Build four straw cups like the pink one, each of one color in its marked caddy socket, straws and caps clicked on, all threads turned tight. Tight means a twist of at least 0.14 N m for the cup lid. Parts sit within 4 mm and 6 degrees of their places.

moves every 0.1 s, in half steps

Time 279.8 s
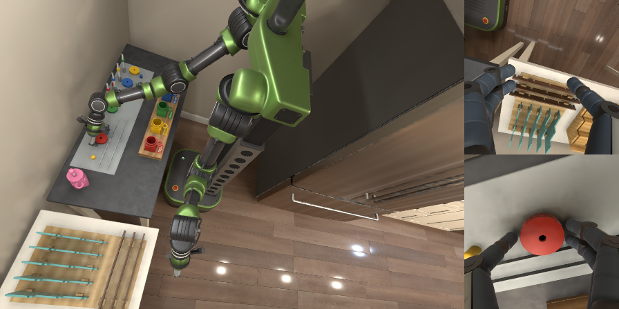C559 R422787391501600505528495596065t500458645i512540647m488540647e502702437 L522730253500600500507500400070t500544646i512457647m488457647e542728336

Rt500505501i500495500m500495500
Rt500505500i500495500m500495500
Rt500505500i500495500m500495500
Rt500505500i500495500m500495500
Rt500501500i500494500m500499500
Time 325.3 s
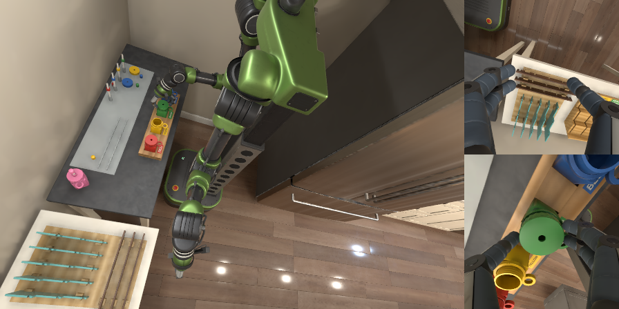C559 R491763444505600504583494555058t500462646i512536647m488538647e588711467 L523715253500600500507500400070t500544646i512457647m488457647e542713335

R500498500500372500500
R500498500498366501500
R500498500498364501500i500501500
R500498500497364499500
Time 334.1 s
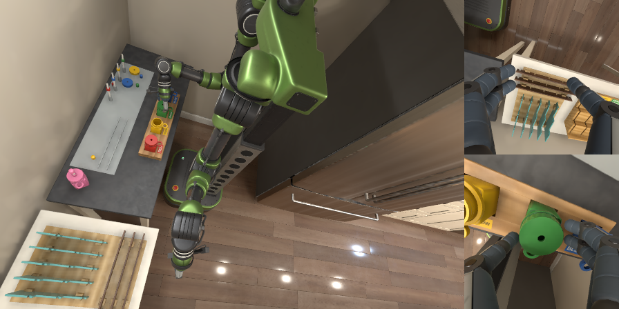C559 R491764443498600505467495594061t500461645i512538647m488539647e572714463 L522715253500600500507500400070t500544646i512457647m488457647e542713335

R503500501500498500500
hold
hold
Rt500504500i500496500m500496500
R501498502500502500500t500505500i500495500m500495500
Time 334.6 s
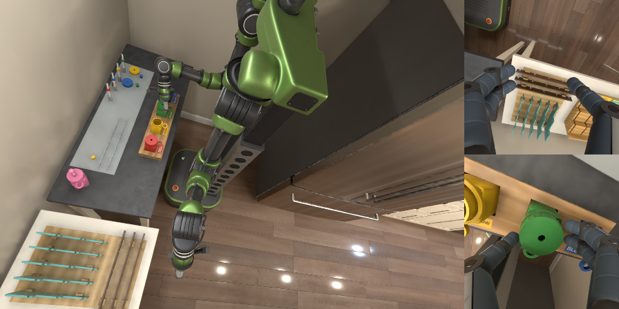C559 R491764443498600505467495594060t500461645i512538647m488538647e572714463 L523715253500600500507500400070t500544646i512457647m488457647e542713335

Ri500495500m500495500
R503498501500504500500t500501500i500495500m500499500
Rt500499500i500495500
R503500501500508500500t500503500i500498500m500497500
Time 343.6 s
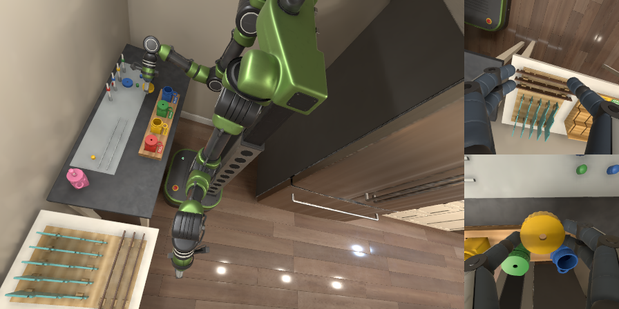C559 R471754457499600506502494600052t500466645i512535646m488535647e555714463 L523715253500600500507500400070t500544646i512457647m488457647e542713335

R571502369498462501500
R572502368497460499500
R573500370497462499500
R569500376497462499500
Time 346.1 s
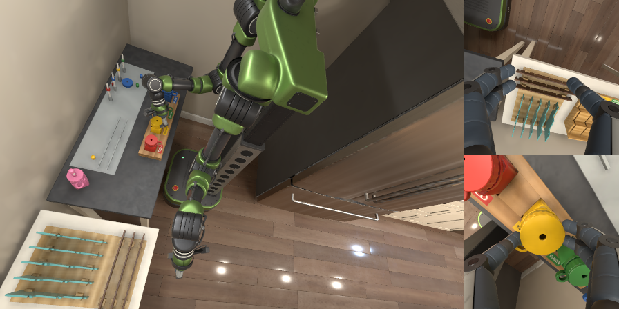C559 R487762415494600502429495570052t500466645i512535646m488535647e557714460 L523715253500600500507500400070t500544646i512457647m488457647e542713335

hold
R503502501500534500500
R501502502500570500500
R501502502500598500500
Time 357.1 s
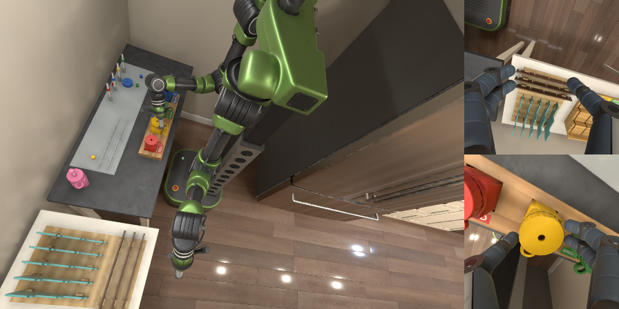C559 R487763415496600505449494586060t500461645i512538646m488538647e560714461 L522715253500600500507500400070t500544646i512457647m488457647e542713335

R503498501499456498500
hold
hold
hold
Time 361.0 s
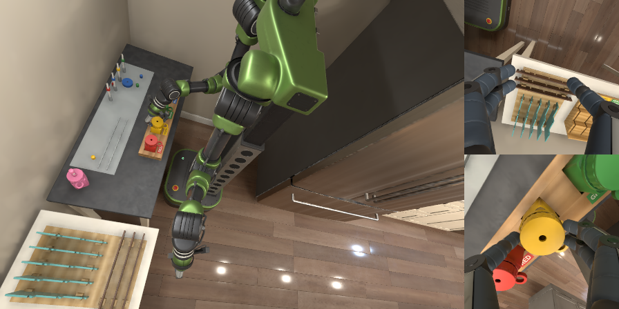C559 R487764415504600504577495564056t500463645i512536647m488536647e573714468 L523715253500600500507500400070t500544646i512457647m488457647e542713335

R501500504500422500500i500502500m500502500
R501498502500392500500
R500498500498374501500
R502498499498368501500
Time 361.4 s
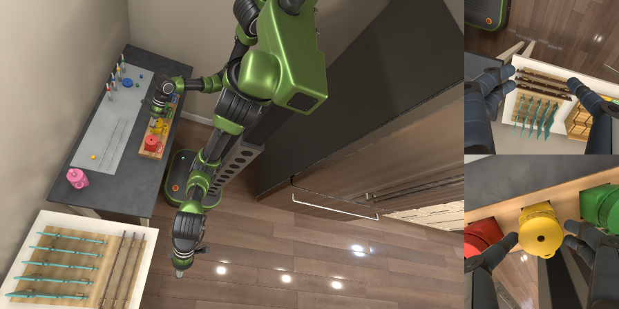C559 R487764415501600506520494598060t500461645i512538647m488538647e570714465 L523715253500600500507500400070t500544646i512457647m488457647e542713335

R502498499498366501500
R503498501500366500500
R501498502500374500500i500501500
R501498502499412498500t500499500
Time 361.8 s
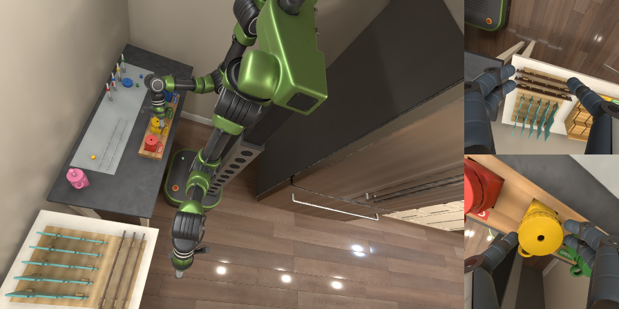C559 R487764415496600505444494583060t500461645i512538647m488538647e560714461 L522715253500600500507500400070t500544646i512457647m488457647e542713335

R503498501499456498500
hold
hold
hold
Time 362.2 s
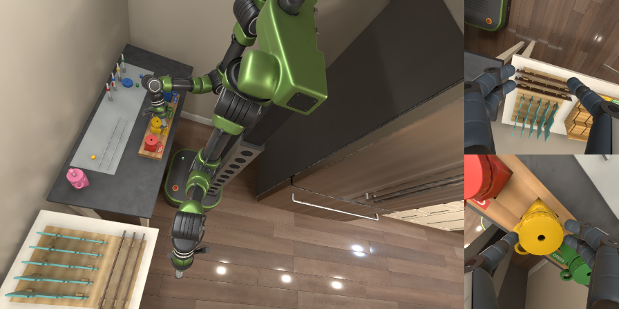C559 R487763415496600504435495576061t500460645i512538647m488538647e557714460 L522715253500600500507500400070t500544646i512457647m488457647e542713335

Rt500504500i500496500m500496499
R501500502500502500500t500505500i500495500m500495499
Rt500505500i500495500m500495500
R501498502500502500500t500505500i500495500m500495500
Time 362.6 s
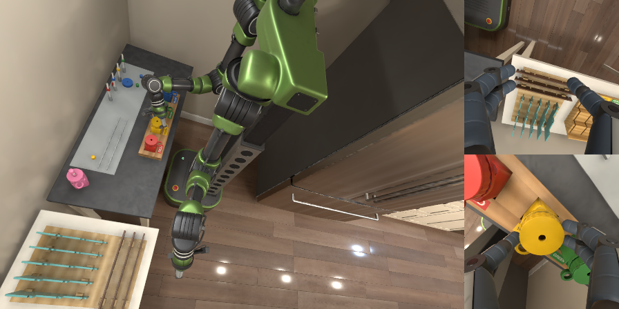C559 R487764415496600504436495576054t500463645i512535647m488535646e557714460 L522715253500600500507500400070t500544646i512457647m488457647e542713335

R501498502500502500500t500501500i500499500m500499500
R503498501500508500500t500505500i500497500m500497500
R503500501500532500500t500508499i500494499m500495499
R503500503500562500500t500509498m500494499
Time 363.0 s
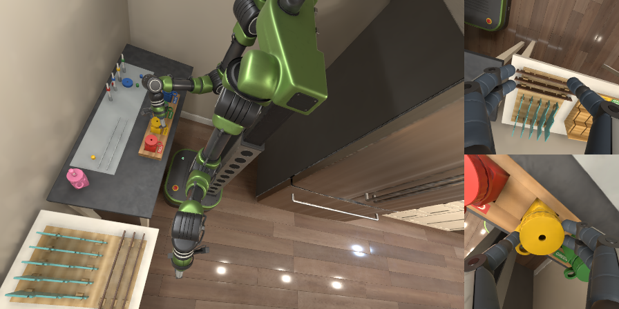C559 R487763415497600505445495583053t500464645i512534647m488534647e558714460 L522715253500600500507500400070t500544646i512457647m488457647e542713335

R501500504498586501500t500510498i500492499m500492499
R501500502499598503500
R501500502499604503500t500509499
R501500502500606500500
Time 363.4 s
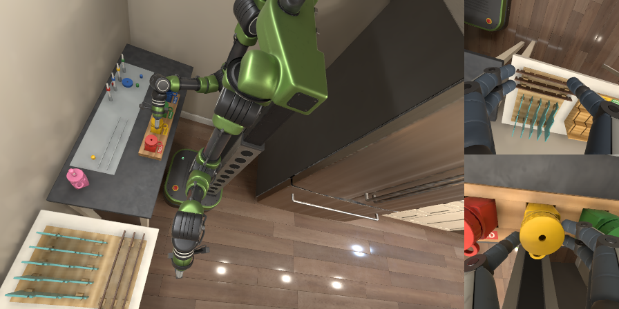C559 R487764415499600506493494600052t500465645i512534647m488534646e565714463 L523715253500600500507500400070t500544646i512457647m488457647e542713335

R501500502498606501500
R501502502498606501500
R503502501499606503500
R501500502499600503500
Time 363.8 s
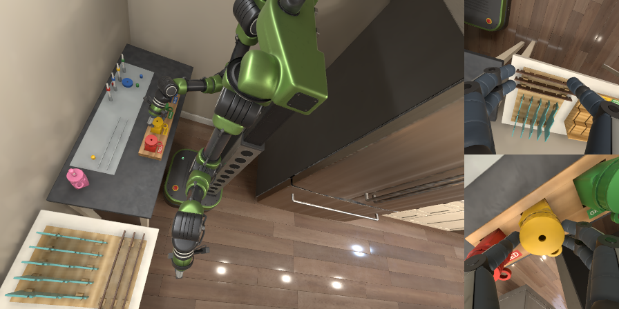C559 R487764415503600504562495578052t500465645i512534647m488534647e572714466 L523715253500600500507500400070t500544646i512457647m488457647e542713335

R501500502499568503500
R500500500498534501500
hold
hold
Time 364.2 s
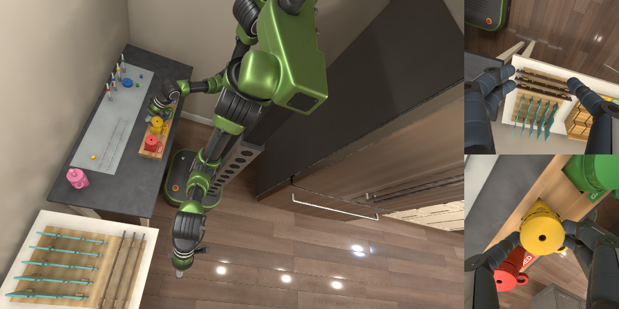C559 R487764415504600503578495562052t500465645i512534647m488534647e573714468 L523715253500600500507500400070t500544646i512457647m488457647e542713335

hold
Rt500507499i500494499m500494499
R501500502500498500500t500502500i500498500m500498500
Rt500499500i500501500m500501500
R501500502500492500500t500498500i500502500m500502500
R503500501500460500500t500497500i500503500m500503500
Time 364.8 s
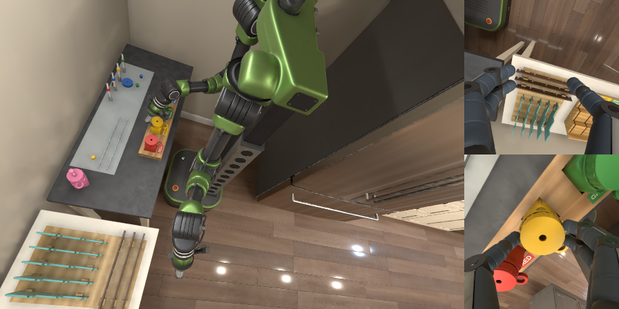C559 R487764415504600503577495564055t500463645i512536647m488536647e573714468 L523715253500600500507500400070t500544646i512457647m488457647e542713335

R503500503500424500500t500497500i500503500m500503500
R503500503500396500500
R503498501500382500500
R502498499498374501500
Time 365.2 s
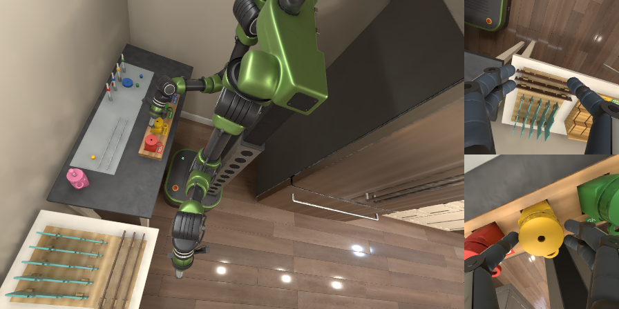C559 R487764415502600506532494594060t500461645i512538647m488538647e570714465 L523715253500600500507500400070t500544646i512457647m488457647e542713335

R502498499498372501500
R501498502498370501500
R501498502500378500500
R501498502499416498500
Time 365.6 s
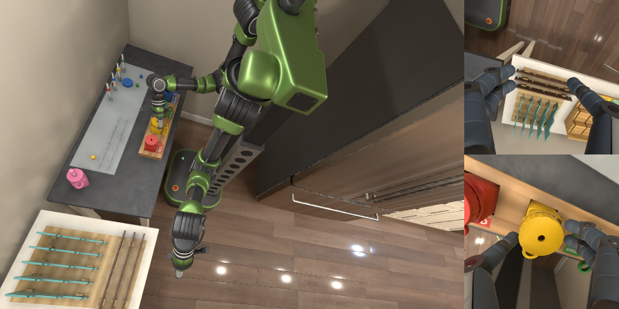C559 R487764415497600505456494590061t500461645i512539647m488538647e561714461 L522715253500600500507500400070t500544646i512457647m488457647e542713335

R503498501499458498500
R503498501
hold
hold
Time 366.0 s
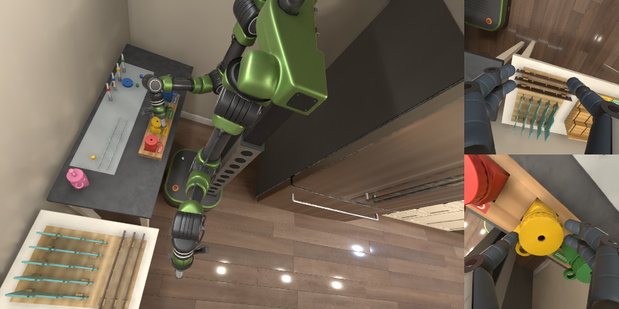C559 R487764415497600504440495580061t500461645i512539647m488538647e558714460 L522715253500600500507500400070t500544646i512457647m488457647e542713335

Rt500504500i500496500m500496500
R501500502500502500500t500505500i500495500m500495500
Rt500505500i500495500m500495500
R503500501500504500500t500500501i500495500m500495500
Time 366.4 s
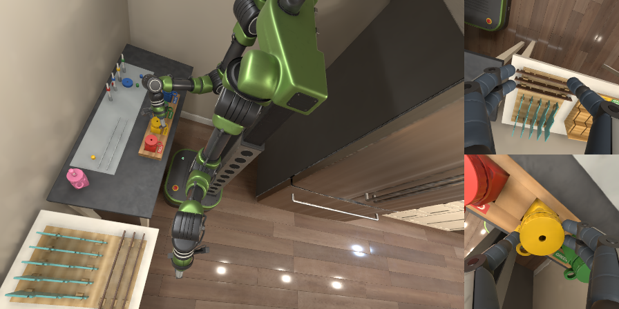C559 R487764415497600504441495580054t500464645i512535647m488535647e558714460 L522715253500600500507500400070t500544646i512457647m488457647e542713335

Rt500501500i500499500m500499500
R503498503501508502500t500507499i500497499m500496499
R503500503501530502500t500512498i500494499m500494499
R501500502500558500500t500514497i500491498m500491498
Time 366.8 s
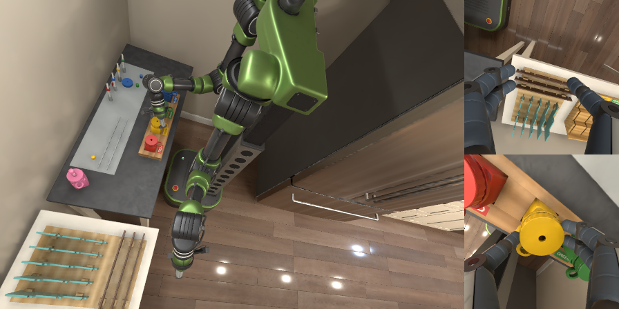C559 R487764415497600505446494584053t500464646i512534647m488535647e559714460 L522715253500600500507500400070t500544646i512457647m488457647e542713335

R501500502500580500500
R501500502498594501500i500490498m500489498
R501500502499598503500
R501500502498600501500
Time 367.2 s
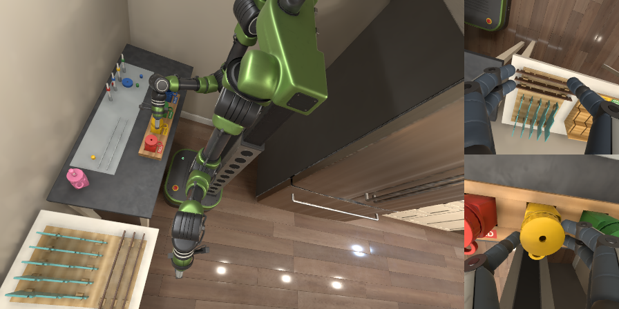C559 R487764415500600505497495600052t500465645i512534646m488534646e566714463 L523715253500600500507500400070t500544646i512457647m488457647e542713335

R501500502500600500500
R503500501500600500500
R503500501499600503500
R501500502499596503500
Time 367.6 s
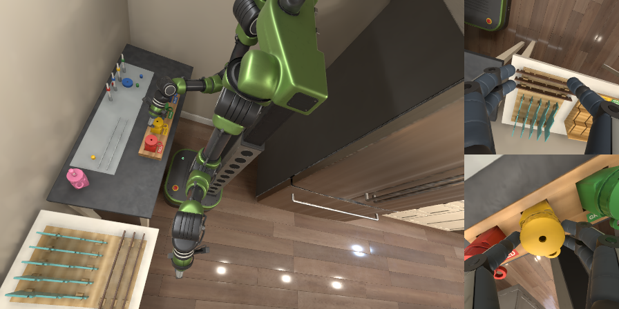C559 R487764415503600505555494583051t500465645i512534646m488535646e571714466 L523715253500600500507500400070t500544646i512457647m488457647e542713335

R501498502499566503500
R501498502498534501500
hold
R504500499
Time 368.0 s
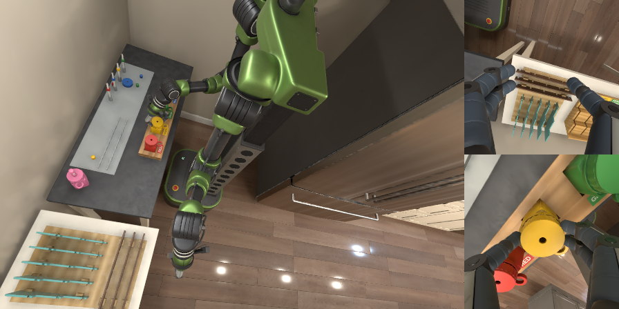C559 R487764415503600503576495564051t500466645i512532646m488535646e573714468 L523715253500600500507500400070t500544646i512457647m488457647e541713335

hold
Rt500509499i500494500m500491499
Rt500503500i500498500m500497500
R504498500t500499500i500501500m500501500
Rt500498500i500502500m500502500
R503494501t500497500i500503500m500503500
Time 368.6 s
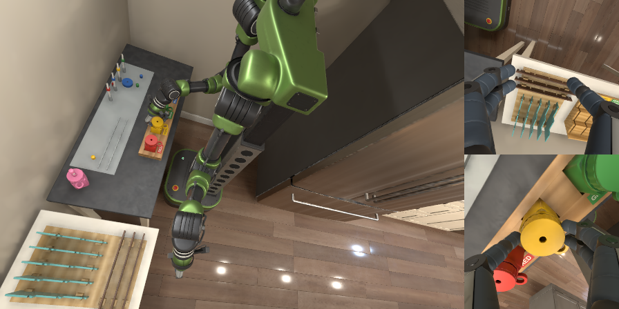C559 R487764415504600503577495564055t500464645i512535646m488537647e573714468 L523715253500600500507500400070t500544646i512457647m488457647e541713335

R501474504500500500500t500496500i500504500m500504500
R498456507500492500500t500495500i500506500
R487454522500470500500m500502500
R475464540500446500500i500503500
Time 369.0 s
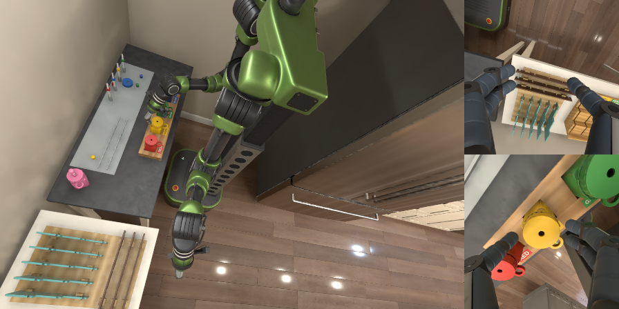C559 R485757417503600504570495571064t500459645i512540646m488540647e572714467 L523715253500600500507500400070t500544646i512457647m488457647e542713335

R465480557500426500500
R459490564501416502500
R457498566501410508500
R457498566500410515500
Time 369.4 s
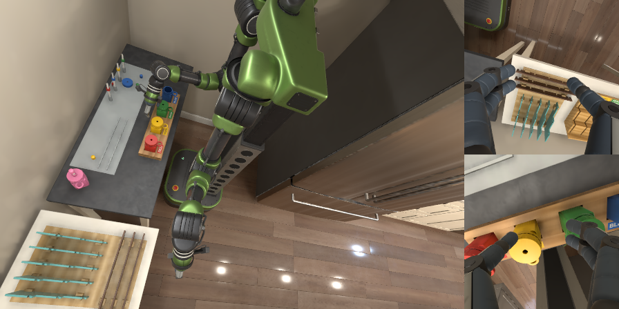C559 R478756428499600505526496596065t500459645i512540646m488540647e567714463 L522715253500600500507500400070t500544646i512457647m488457647e542713335

R461500565500412526500
R465500563501416536500
R466500561505420545500
R467500558511422549500
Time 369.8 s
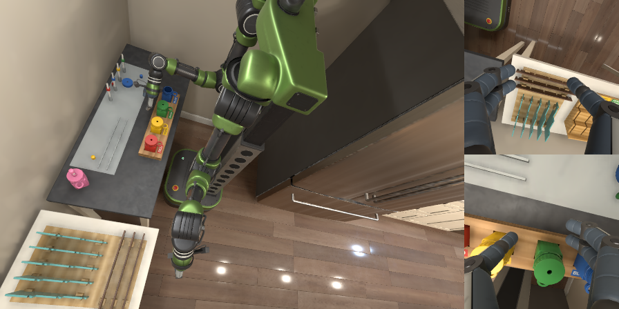C559 R471756439475597500476494597065t500459645i512540646m488540647e565714462 L522715253500600500507500400070t500544646i512457647m488457647e542713335

R467500558520422550500
R466500561529424547500
R464500562537424539500
R460500563544426530500
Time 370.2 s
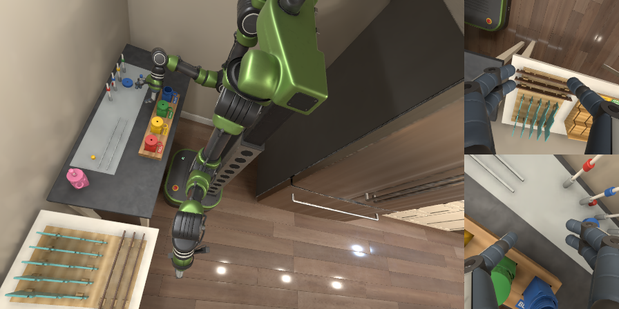C559 R465756448452588498444471577065t500459645i512540646m488540647e566714462 L523715253500600500507500400070t500544646i512457647m488457647e542713335

R458500562549426521500
R458498562552426516500
R459498564554426511500
R460498563556428506500
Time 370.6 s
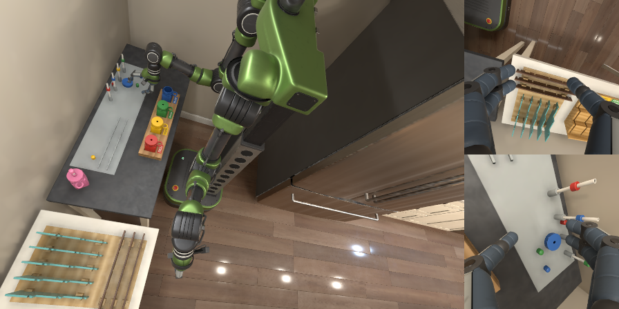C559 R456756460443582500422446533065t500459645i512540646m488540647e560714462 L522715253500600500507500400070t500544646i512457647m488457647e542713335

R460500563556428501500
R459500564557428497500
R459504564555426491500
R457508565553426488500
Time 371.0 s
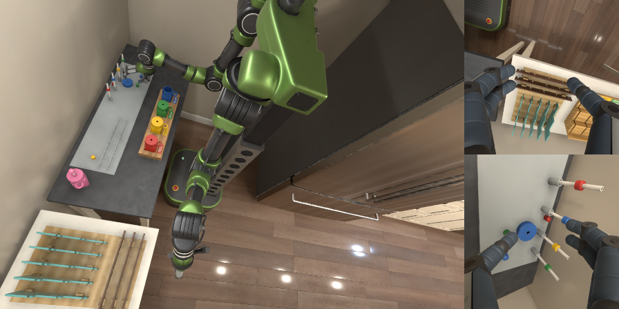C559 R448756472444583502421447470065t500459645i512540646m488540647e552714463 L522715253500600500507500400070t500544646i512457647m488457647e542713335

R458514562548426481500
R458522562544428474500
R461534559535430463500
R461546554525434454500
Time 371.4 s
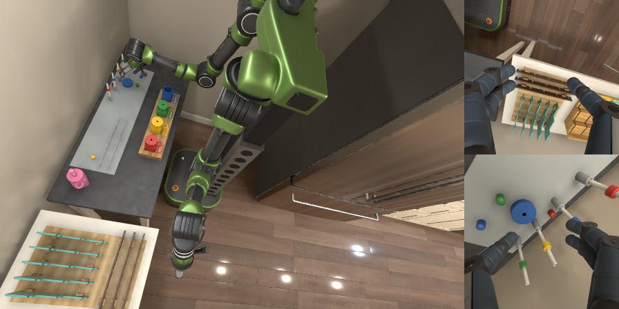C559 R440761483459591501437473427065t500459645i512540646m488540647e540712464 L523715253500600500507500400070t500544646i512457647m488457647e542713335

R466556544512444444500
R475560534502458441500
R485558521497474449500
R494552511495486465500
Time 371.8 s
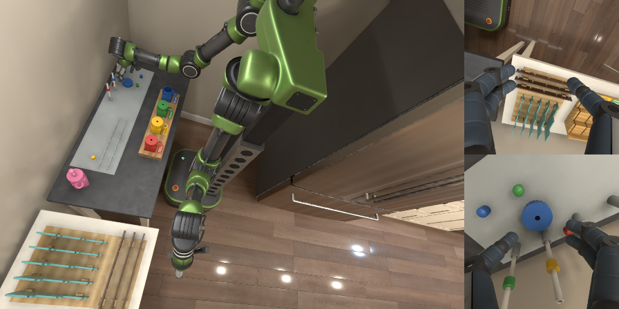C559 R436772489492600497451493413065t500459645i512540646m488540647e520704467 L522715253500600500507500400070t500544646i512457647m488457647e542713335

R500536504497494482500
hold
R504502500499500498500
hold
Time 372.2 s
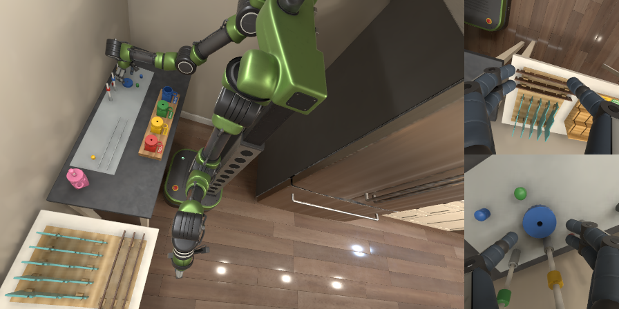C559 R436776489497600495452495412065t500459645i512540646m488540647e514700467 L523715253500600500507500400070t500544646i512457647m488457647e542713335

hold
R503516503500494500500
R503534503500490500500
R503548503
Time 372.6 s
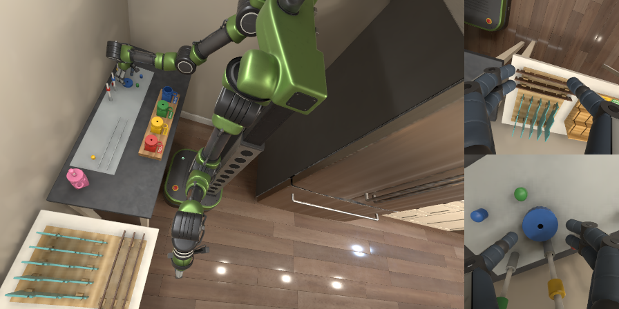C559 R436779489498600495456495411065t500459645i512540646m488540647e513700467 L522715253500600500507500400070t500544646i512457647m488457647e542713335

R503550503500494500500
R503542503
R503530501
hold
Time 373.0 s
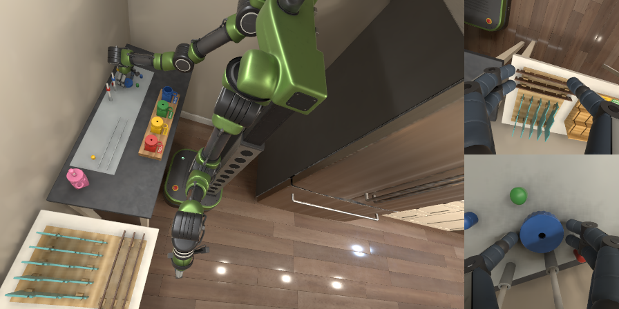C559 R436786489498600495457495410065t500459645i512540646m488540647e510698468 L522715253500600500507500400070t500544646i512457647m488457647e542713335

R503506501
R503500501
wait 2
Rt500505500i500495500m500495500
hold
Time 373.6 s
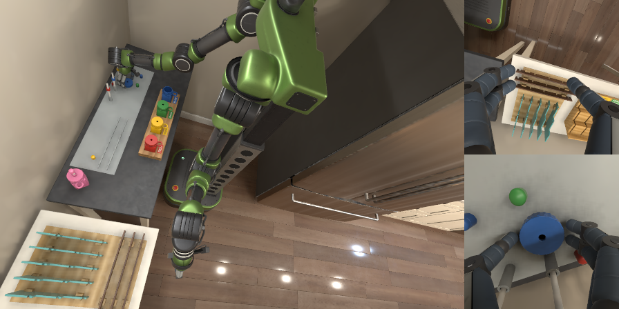C559 R437787489498600495457495410063t500459645i512540646m488540647e510698468 L523715253500600500507500400070t500544646i512457647m488457647e542713335

Rt500505500i500495500m500495500
Rt500505500i500495500m500495500
Rt500505500i500495500m500495500
Rt500501500i500499500m500499500
Rt500503500i500498500m500498500
Rt500507499i500495499m500495499
Rt500510498i500493499m500493499
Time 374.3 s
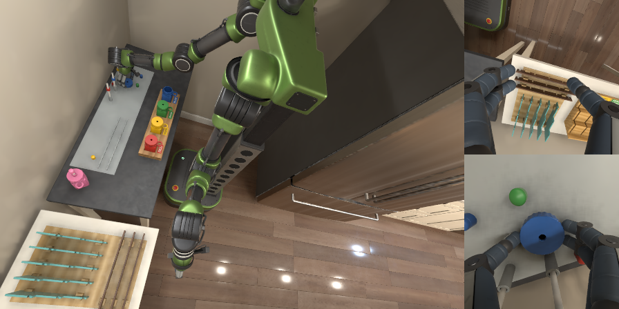C559 R437787489498600495457495410053t500465646i512535647m488535647e510698468 L522715253500600500507500400070t500544646i512457647m488457647e542713335

Rt500509498
Ri500492499m500492499
hold
hold
R503474501t500509499
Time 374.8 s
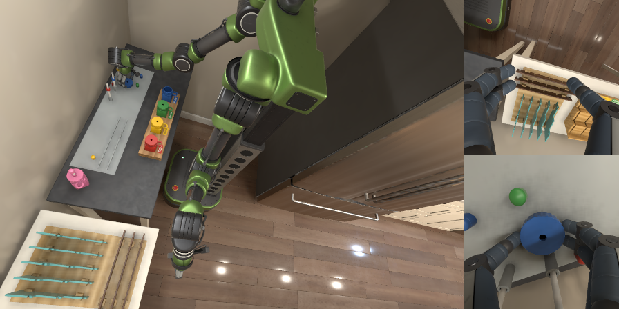C559 R437787489498600495457495410052t500465645i512534647m488534647e510698468 L522715253500600500507500400070t500544646i512457647m488457647e542713335

R504446500500498500500
R517412495500488500500
R532392489500476500500
R555392482500458500500
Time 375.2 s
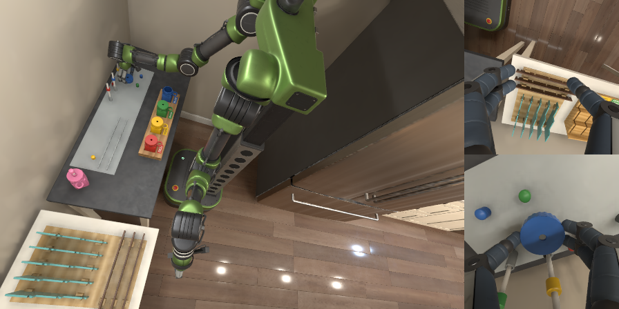C559 R439774488498600495463495407052t500465645i512534647m488534647e518703467 L522715253500600500507500400070t500544646i512457647m488457647e542713335

R572404476500444500500
R587424470499432498500
R593442468499426498500
R596458466499422498500
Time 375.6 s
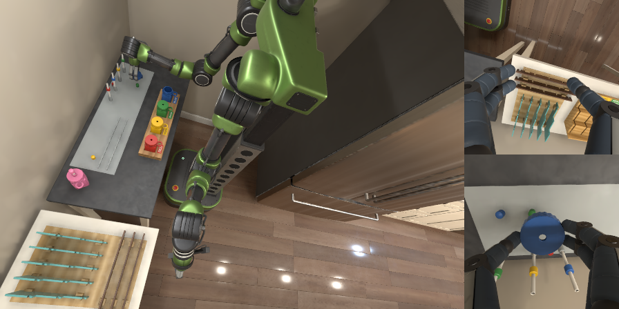C559 R452759483500600495500495400052t500465645i512534647m488534647e538711464 L523715253500600500507500400070t500544646i512457647m488457647e542713335

R597470463501420497500
R597478463501418497500
R597484463501418497500
R600490465500420500500
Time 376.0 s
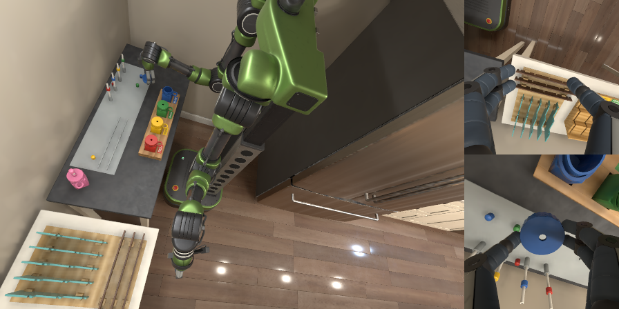C559 R469755476504600496548495412052t500465645i512534647m488534647e560714462 L523715253500600500507500400070t500544646i512457647m488457647e542713335

R598494465500420500500
R594498467500424500500
R586500468499430498500
R571500474499442498500
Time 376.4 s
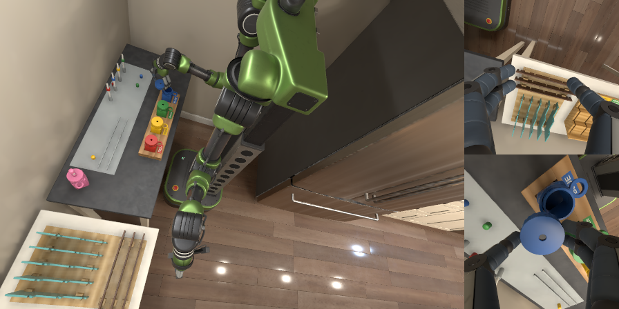C559 R486754470505600499583495444052t500465645i512534647m488534647e582713463 L523715253500600500507500400070t500544646i512457647m488457647e541713335

R553500481500456500500
R530500490500474500500
hold
R504500500
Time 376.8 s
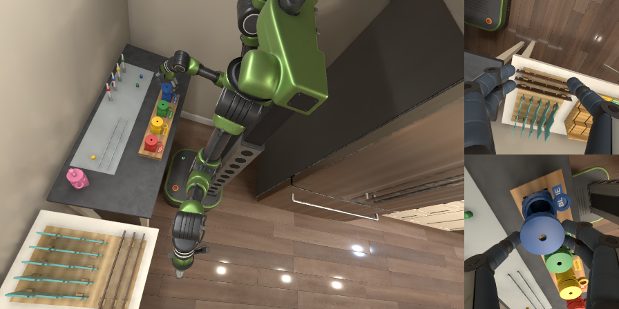C559 R493754468506600501592495462052t500465645i512534647m488534647e591710463 L523715253500600500507500400070t500544646i512457647m488457647e542713335

hold
hold
R507502512496494501500
R511508523494488502500
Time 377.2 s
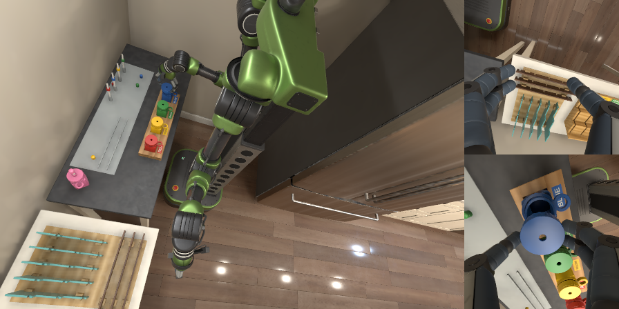C559 R493754468506600500592495462052t500465645i512534647m488534647e591710463 L523715253500600500507500400070t500544646i512457647m488457647e542713335

R514516529494486502500
R512524525497486503500
R509530516
R506534509498496501500
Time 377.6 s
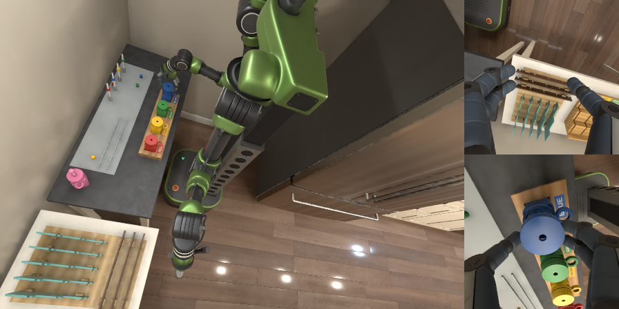C559 R495758472504600498595495470052t500465645i512534647m488534647e595709459 L523715253500600500507500400070t500544646i512457647m488457647e542713335

R503530503
R501524502
R500514500
hold
